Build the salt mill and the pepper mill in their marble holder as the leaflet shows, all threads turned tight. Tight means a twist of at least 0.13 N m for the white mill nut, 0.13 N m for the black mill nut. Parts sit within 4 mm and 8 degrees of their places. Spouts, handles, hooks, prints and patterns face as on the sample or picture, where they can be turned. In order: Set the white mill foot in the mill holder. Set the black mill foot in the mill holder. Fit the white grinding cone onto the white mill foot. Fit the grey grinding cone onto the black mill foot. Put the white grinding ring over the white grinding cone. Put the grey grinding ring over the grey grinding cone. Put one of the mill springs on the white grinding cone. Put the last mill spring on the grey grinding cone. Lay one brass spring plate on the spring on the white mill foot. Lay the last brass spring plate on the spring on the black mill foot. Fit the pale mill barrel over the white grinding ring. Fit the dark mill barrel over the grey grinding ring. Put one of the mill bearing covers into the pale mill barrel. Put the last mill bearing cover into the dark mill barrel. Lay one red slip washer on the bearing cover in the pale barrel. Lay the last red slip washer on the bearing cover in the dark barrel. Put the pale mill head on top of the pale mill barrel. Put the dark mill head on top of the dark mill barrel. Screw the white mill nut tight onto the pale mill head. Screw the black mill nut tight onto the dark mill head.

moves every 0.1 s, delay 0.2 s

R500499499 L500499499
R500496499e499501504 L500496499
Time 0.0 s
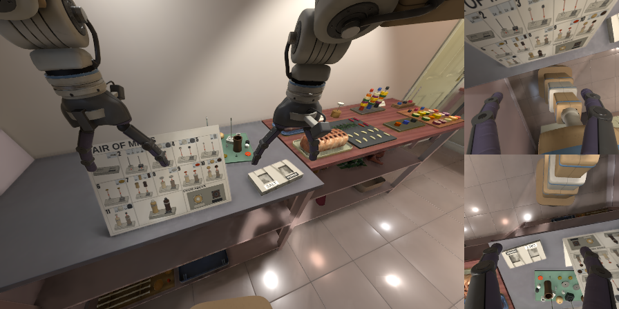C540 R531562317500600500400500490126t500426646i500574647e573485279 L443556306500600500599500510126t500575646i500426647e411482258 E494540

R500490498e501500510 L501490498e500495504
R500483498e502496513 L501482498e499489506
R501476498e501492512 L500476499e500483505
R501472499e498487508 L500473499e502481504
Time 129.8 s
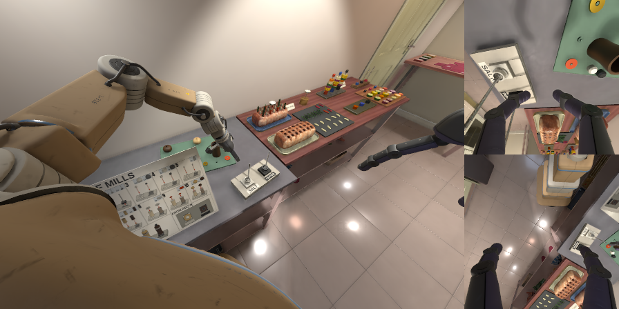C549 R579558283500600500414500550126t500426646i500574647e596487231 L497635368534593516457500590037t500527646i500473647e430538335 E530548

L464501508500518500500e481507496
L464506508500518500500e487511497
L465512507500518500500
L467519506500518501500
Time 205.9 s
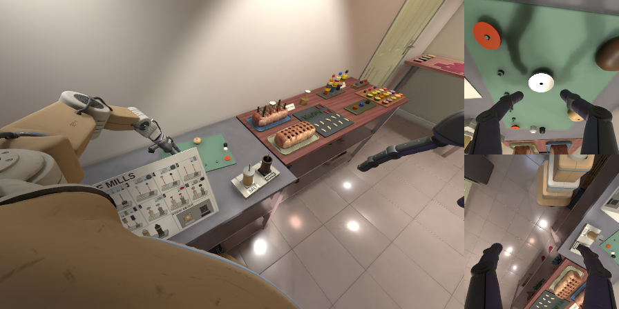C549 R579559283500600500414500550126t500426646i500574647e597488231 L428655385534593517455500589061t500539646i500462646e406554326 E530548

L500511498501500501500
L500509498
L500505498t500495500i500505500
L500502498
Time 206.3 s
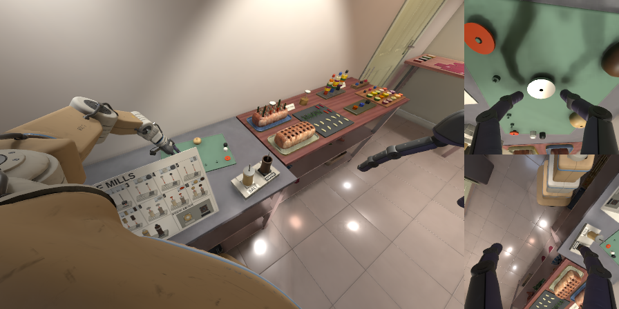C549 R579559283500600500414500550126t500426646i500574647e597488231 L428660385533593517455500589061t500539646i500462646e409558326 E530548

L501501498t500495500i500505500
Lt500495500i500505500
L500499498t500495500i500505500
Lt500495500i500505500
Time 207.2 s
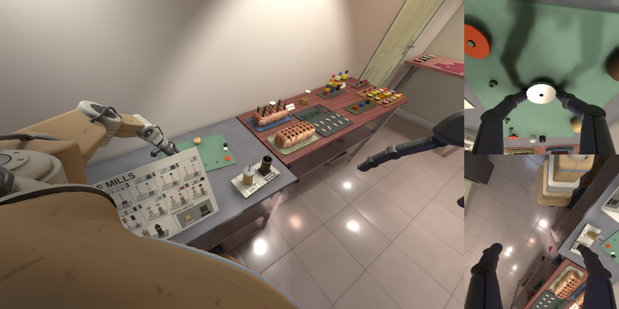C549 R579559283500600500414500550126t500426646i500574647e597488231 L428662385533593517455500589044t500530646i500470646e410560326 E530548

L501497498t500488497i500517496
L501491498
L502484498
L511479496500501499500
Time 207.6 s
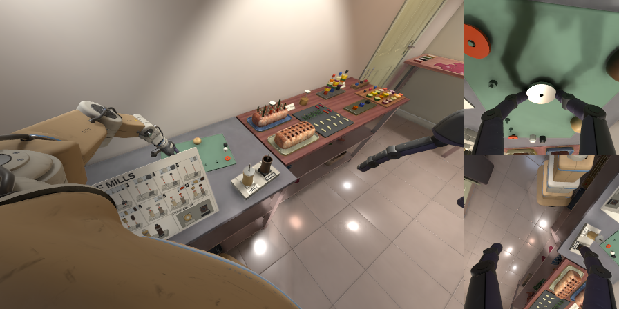C549 R579559283500600500414500550126t500426646i500574647e597488231 L428662385533593517455500589043t500530646i500470646e410560326 E530548

L521476493499502500500
L535474492499503500500
L545474490500504500500
L550474489500504500500
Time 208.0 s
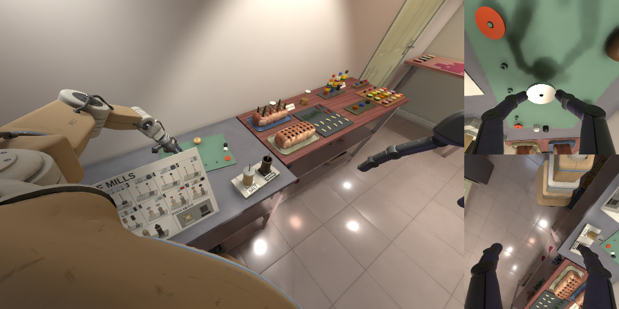C549 R579559283500600500414500550126t500426646i500574647e597488231 L437652383534593516457500590043t500530646i500470646e407551327 E530548

L550475489500504500500
L551475489500505500500e517487509
L549477489500505500500e521487510
L549476489499505499500
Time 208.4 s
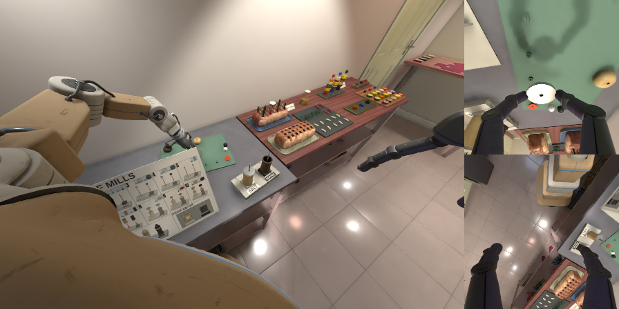C549 R579559283500600500414500550126t500426646i500574647e597488231 L458642379534593514463500593043t500530646i500470646e410544329 E530548

L550476489499505499500
L551476489500505500500
L550476489500505500500
L550476489500505500500
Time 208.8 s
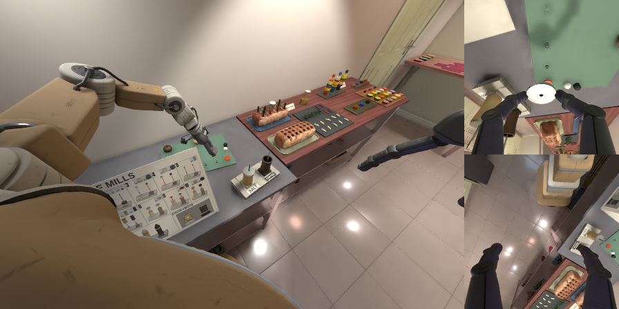C549 R579559283500600500414500550126t500426646i500574647e596488231 L480632375536593511470500595043t500530646i500470646e419539333 E530548

L550476489500505500500
L550476489500505500500
L549477488500505500500
L550477488500505500500e545489499
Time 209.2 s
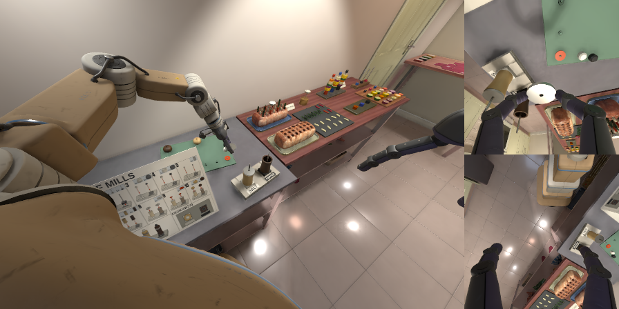C549 R579559283500600500414500550126t500426646i500574647e596488231 L499624371536593509476500597043t500530646i500470646e430536335 E530548

L550480489500504500500e546490497
L551484489500504499500e550495492
L552489488500504499500
L544498490501503500500
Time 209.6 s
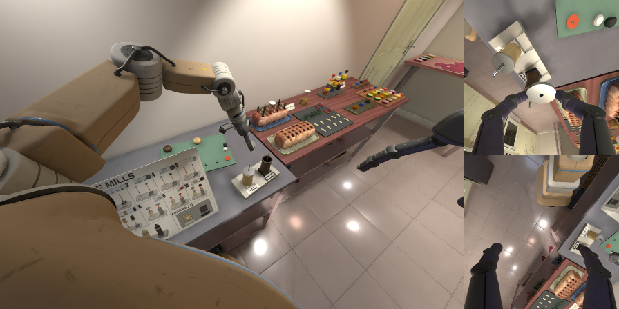C549 R579559283500600500414500550126t500426646i500574647e596488231 L523615366537593505484501599043t500530646i500470646e452532334 E530548

L534506492501503500500
L520509494
L509507496
L502503498
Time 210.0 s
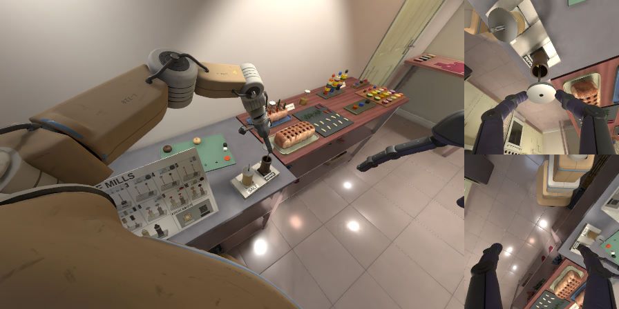C549 R579559283500600500414500550126t500426646i500574647e596488231 L538617363537593504488500599043t500530646i500470646e468534329 E530548

hold
hold
hold
L499499498
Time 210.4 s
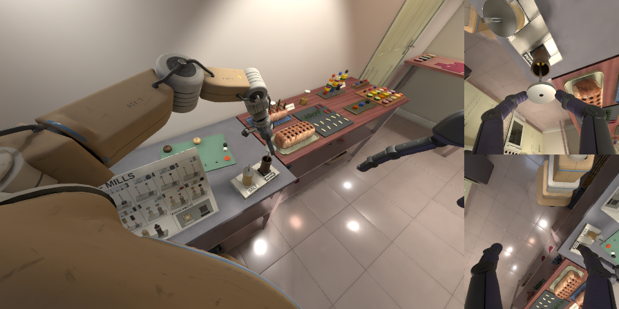C549 R579559283500600500414500550126t500426646i500574647e596488231 L539618363537593504488500599043t500530646i500470646e469535328 E530548

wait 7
L497499498
hold
L497499498
hold
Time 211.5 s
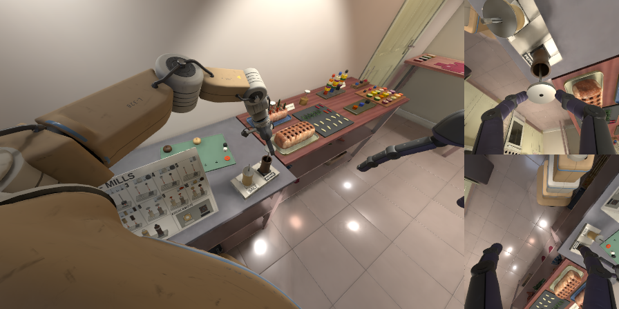C549 R579559283500600500414500550126t500426646i500574647e596488231 L539618363537593505488500599043t500530646i500470646e469536329 E530548

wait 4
L499499498
L500500497
L500502497
L499503498
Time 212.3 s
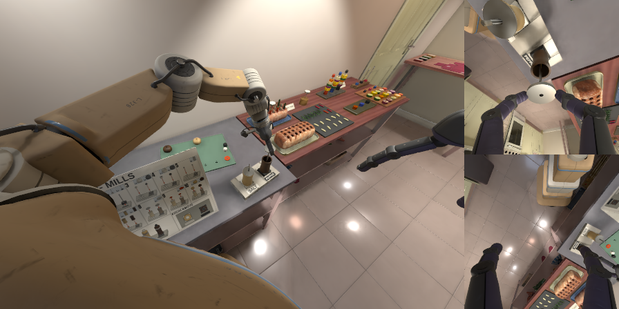C549 R579559283500600500414500550126t500426646i500574647e596488231 L539619363537593505488500599043t500530646i500470646e469536329 E530548

L499503498
L499502498
L499503499
L498503499
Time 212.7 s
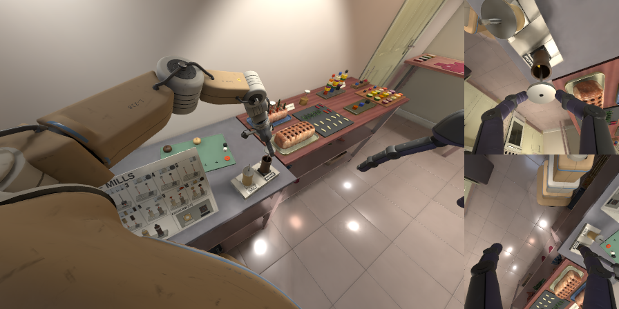C549 R579559283500600500414500550126t500426646i500574647e596488231 L539620363537593504488500599043t500530646i500470646e469537328 E530548

L498502498
hold
hold
hold
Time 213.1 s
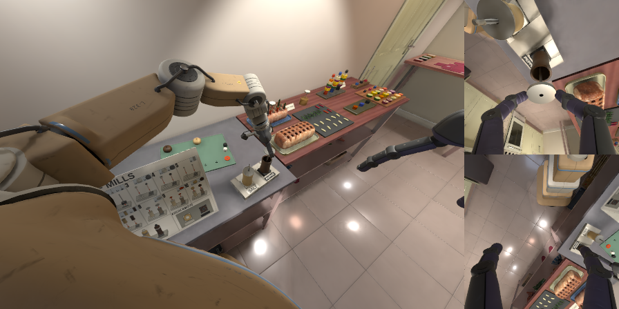C549 R579559283500600500414500550126t500426646i500574647e596488231 L539622363537593504488500599043t500530646i500470646e469538328 E530548

L499502498
L499506498
L499512498
L499517498
L499520497
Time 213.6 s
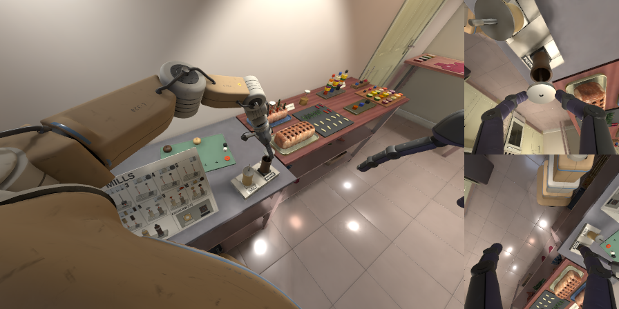C549 R579559283500600500414500550126t500426646i500574647e596488231 L539624363537593504488500599043t500530646i500470646e470540328 E530548

L498518498
L498513498
L499509498
L499504498
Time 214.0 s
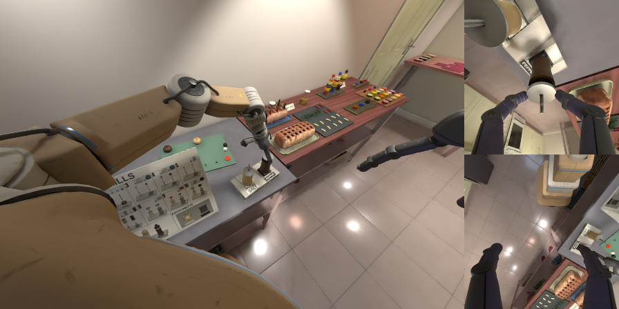C549 R579559283500600500414500550126t500426646i500574647e596488231 L539632363537593504488500599043t500530646i500470646e472545327 E530548

L499501498
L498500498
hold
hold
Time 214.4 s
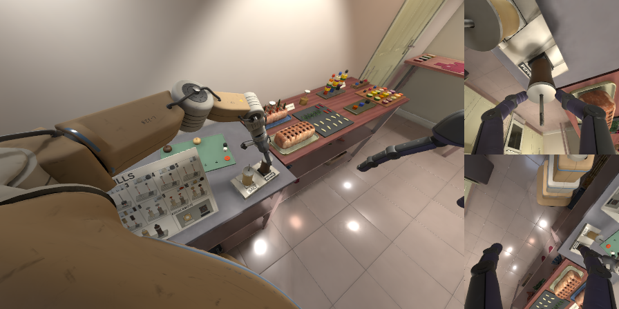C549 R579559283500600500414500550126t500426646i500574647e596488231 L539636363537593505488500599043t500530646i500470646e473548326 E530548

hold
Lt500494499i500508499
L499498498t500501500i500501500
Lt500502500i500498500
L498497498t500504500i500496500
L498492498t500506500i500495500
L496486498500501500500i500495500
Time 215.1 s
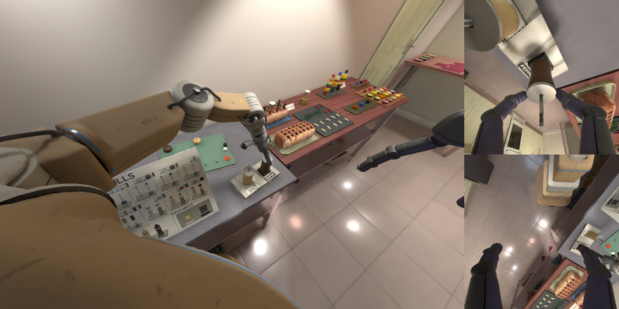C549 R579559283500600500414500550126t500426646i500574647e596488231 L539635363537593505488500599046t500531646i500469646e473547326 E530548

L487481498500502500500t500503500i500497500
L476479499500503500500t500499500i500501500
L463484500500505500500t500499500i500501500
L452492501500507500500
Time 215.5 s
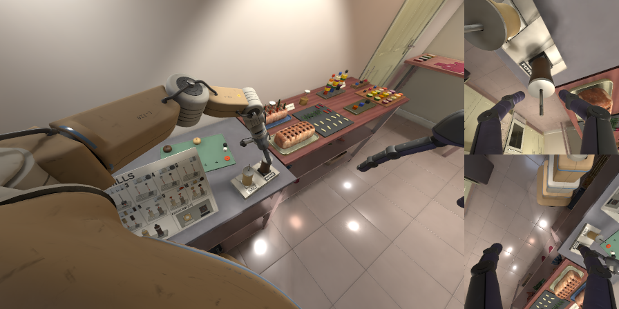C549 R579559283500600500414500550126t500426646i500574647e596488231 L537631363537593504489500599057t500537646i500464646e469544328 E530548

L448499502499508500500t500496500i500506500
L448504502499509500500i500504500e462496507
L449508502500509500500i500505500e465496504
L450510501500509501500t500498500i500501500e469501502
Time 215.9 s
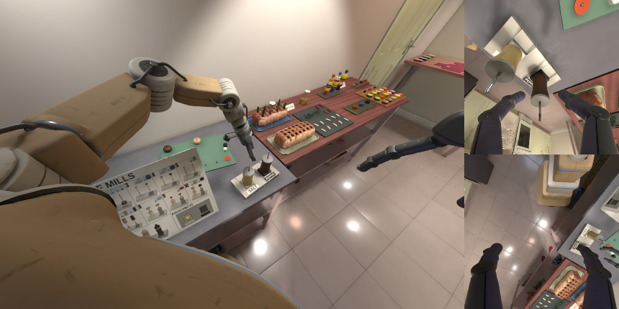C549 R579559283500600500414500550126t500426646i500574647e596488231 L519627364538593501498500600053t500535646i500465646e450539335 E530548

L449511501500509501500t500497499i500506499e470504501
L450512501499509500500t500499500i500501500
L450512500499509500500i500499500
L450511499500509500500
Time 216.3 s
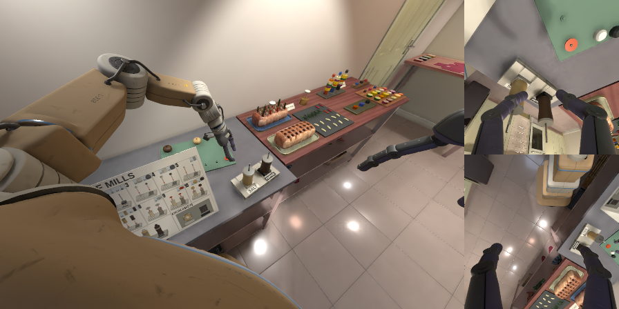C549 R579559283500600500414500550126t500426646i500574647e596488231 L494632365537593495513499599043t500531645i500471646e430538335 E530548

L451511498500509500500e477508495
L451511497500509501500e479511494
L450512497500508501500e481510493
L451511496500507500500e482510494
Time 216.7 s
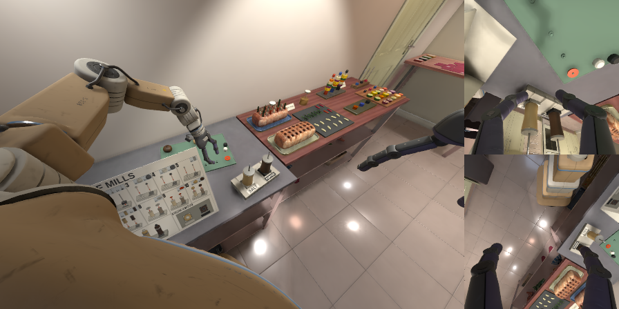C549 R579559283500600500414500550126t500426646i500574647e596488231 L475637365537592491525500597045t500531646i500469646e421540333 E530548

L451510495500507500500e484509494
L451511494500506501500e487508494
L452511494500504501500e488510493
L451511494
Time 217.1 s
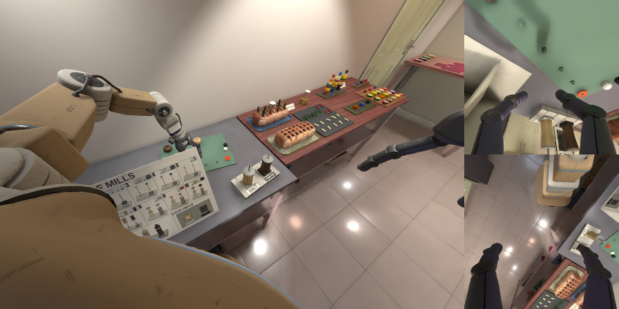C549 R579559283500600500414500550126t500426646i500574647e597488231 L451644364535593486537500593045t500531646i500469646e410544329 E530548

L451511493
L453511493
L460511494
L467510494
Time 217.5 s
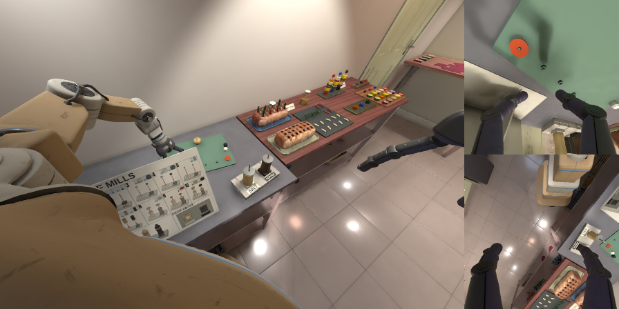C549 R579559283500600500414500550126t500426646i500574647e597488231 L429649362534593485539500592045t500531646i500469646e404548326 E530548

L480507495
L489505496
hold
L500499498
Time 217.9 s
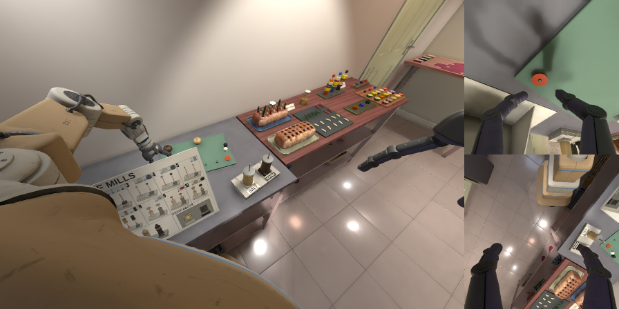C549 R579559283500600500414500550126t500426646i500574647e597488231 L417654361534593485540500592045t500531646i500469646e403552324 E530548

hold
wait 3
L502498498
L503497498
hold
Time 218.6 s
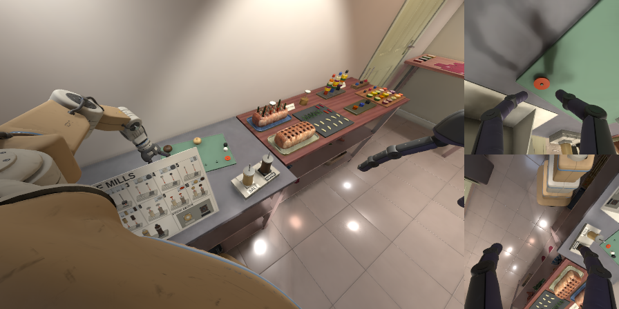C549 R579559283500600500414500550126t500426646i500574647e597488231 L416655361534593485539500592045t500531646i500469646e403552324 E530548

hold
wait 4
L501501498
L501505498
L501510498
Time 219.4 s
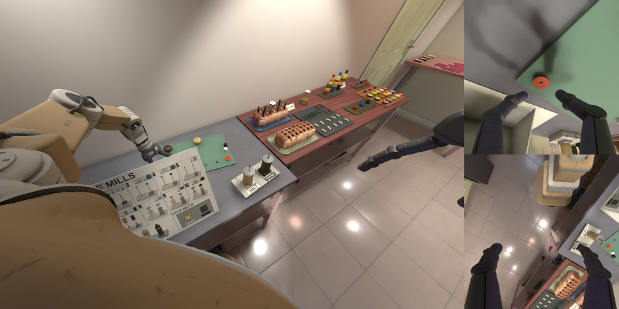C549 R579559283500600500414500550126t500426646i500574647e597488231 L417654361534593485539500592045t500531646i500469646e403552324 E530548

L500512498
L501511498
L500506498t500495500i500505500
L500502498
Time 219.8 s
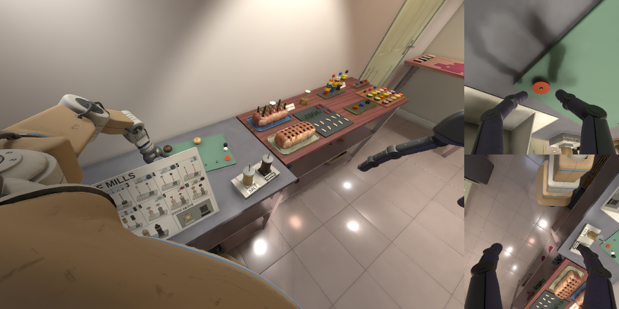C549 R579559283500600500414500550126t500426646i500574647e597488231 L417660361534593485540500592045t500531646i500469646e406557325 E530548

L500500498t500495500
L501500498t500496500i500504500
Lt500496500i500504500
L501499498t500496500i500504500
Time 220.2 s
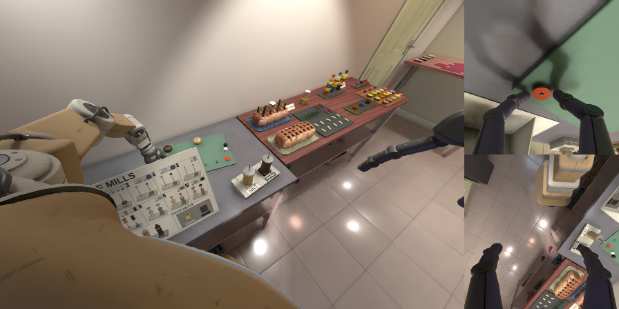C549 R579559283500600500414500550126t500426646i500574647e597488231 L417662361534593485539500592036t500526646i500474646e407559325 E530548

Lt500496500i500504500
Lt500496500i500504500
Lt500498499i500504499
L500499498t500495498i500509497
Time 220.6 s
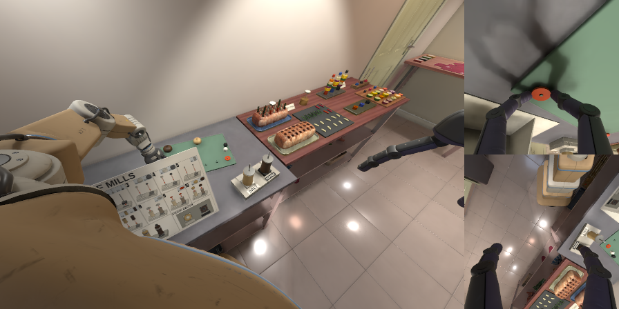C549 R579559283500600500414500550126t500426646i500574647e597488231 L417662361534593485539500592029t500522646i500477647e407559325 E530548

Lt500494497i500511496
Lt500494498i500509497
L500497498t500497499i500504499
L500491498
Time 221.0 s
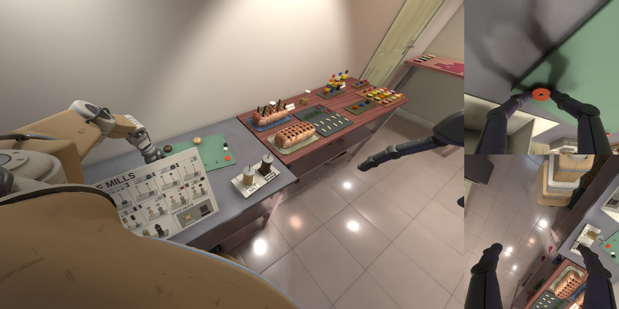C549 R579559283500600500414500550126t500426646i500574647e597488231 L417662361534593485539500592026t500521645i500478646e407559325 E530548

L501483498
L501473498501500499500
L502464498
L505453499500500500500
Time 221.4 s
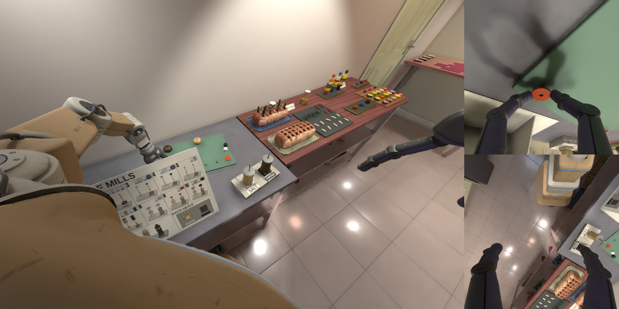C549 R579559283500600500414500550126t500426646i500574647e597488231 L417659361534593485539500592027t500522645i500478646e405556324 E530548

L509446500t500496499i500506498e488473498
L513444501t500495499i500508498e492479498
L518446502t500494499i500509498
L526448504499500500500t500493498i500510497
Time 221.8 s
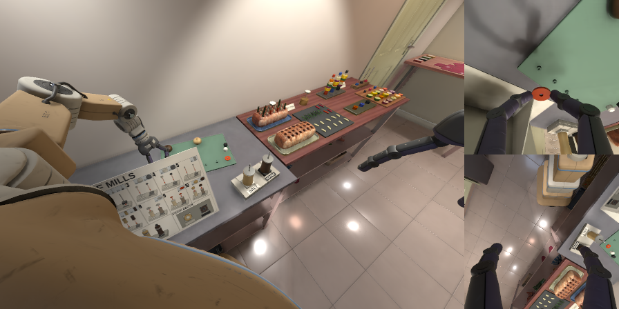C549 R579559283500600500414500550126t500426646i500574647e597488231 L419638361534593487539499592027t500522645i500478646e396541321 E530548

L532452506499498500500t500492498i500511497
L538458507499494500500
L543462507499490500500t500491497i500512496
L545466506499488499500t500493498i500510497e511486507
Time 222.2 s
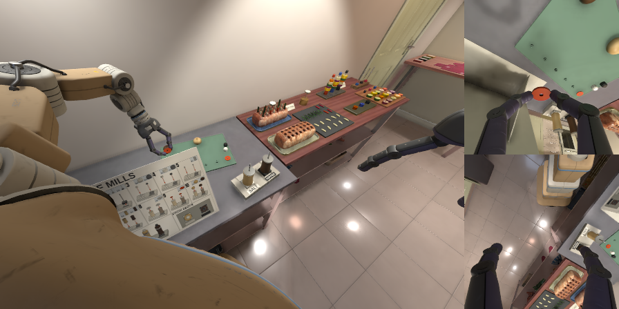C549 R579559283500600500414500550126t500426646i500574647e597488231 L429619364535593487538499593026t500521646i500479646e396535322 E530548

L547467503500487499500t500496499i500506499
L547467498500486500500t500497499i500505499
L546468494500486500500
L545468489500486499500
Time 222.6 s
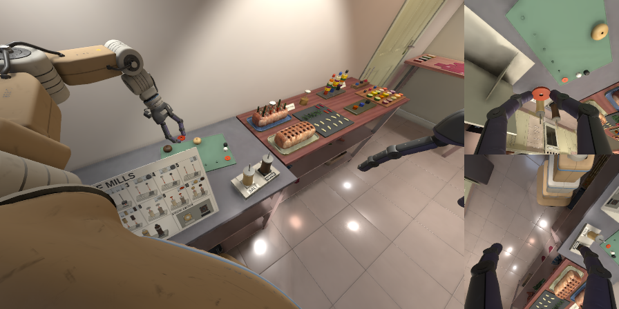C549 R579559283500600500414500550126t500426646i500574647e597488231 L448604367537593493522499598026t500521646i500479646e399529323 E530548

L545467484499485499500e511486504
L544468479499484499500e513484504
L543472475500484499500t500495498i500507498e516482504
L544484473500484499500t500494498i500508498e520485506
